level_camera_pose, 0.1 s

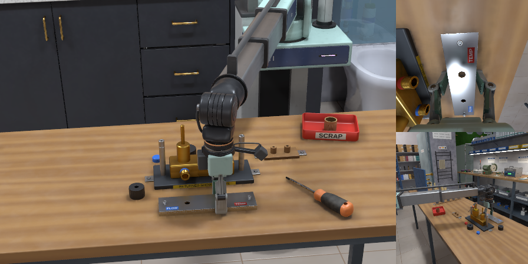R 31 785 1176, 0 100 0, 7 0 -100, 58. Base. Camera 798, -1 46 89, 100 2 0
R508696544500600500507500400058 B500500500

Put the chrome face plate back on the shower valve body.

R508693544500600500507500400050
